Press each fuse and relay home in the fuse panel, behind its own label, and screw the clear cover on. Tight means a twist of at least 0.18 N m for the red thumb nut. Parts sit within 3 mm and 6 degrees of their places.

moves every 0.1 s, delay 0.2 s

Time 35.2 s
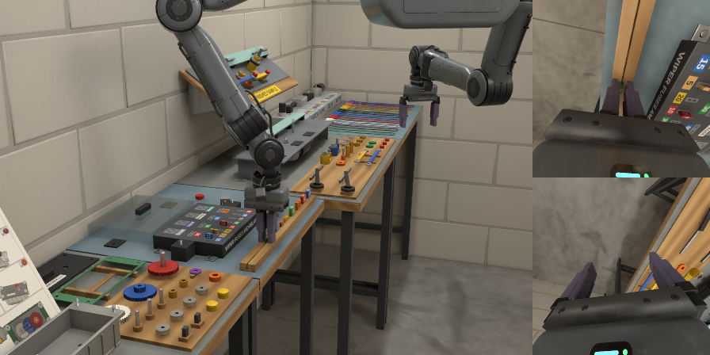C517 R620615758500600500402500480094e644570671 L498651605500600500406500534006e451518605

hold
L500486500
L498474502500498500500
L489477509500487500500
L481486518500474500500
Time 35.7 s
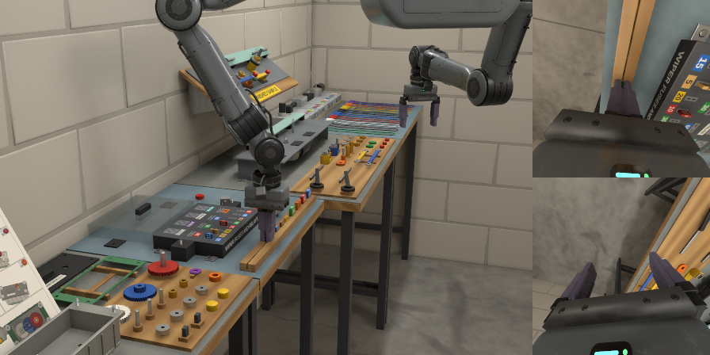C517 R620615758500600500402500480094e644570671 L498649605500600500406500534004e451516605

L473488527500461500500
L467487532500452500500
L465493532500449500500
L467500530500448500500
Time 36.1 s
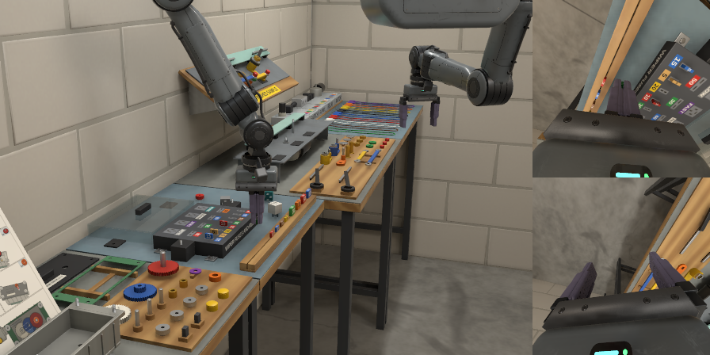C517 R620615758500600500402500480094e644570671 L490640612500600500400500497004e448506605

L475504525500450500500
L482505518500454500500
L491510509500463500500
L497514502500473500500
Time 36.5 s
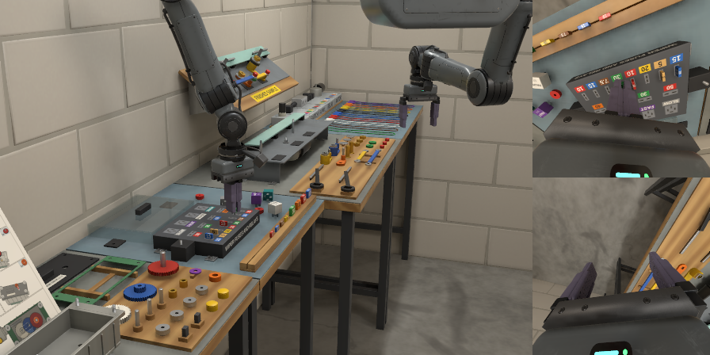C517 R620615758500600500402500480094e644570671 L476639625500600500431500428004e447501606

L500510500500485500500
hold
hold
hold
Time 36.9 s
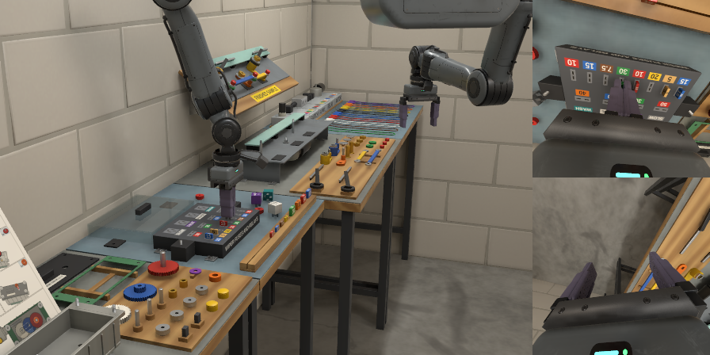C517 R620615758500600500402500480094e644570671 L474644627500600500467500406004e447505607

hold
L500502500
L500504500
L500506500
L500508500
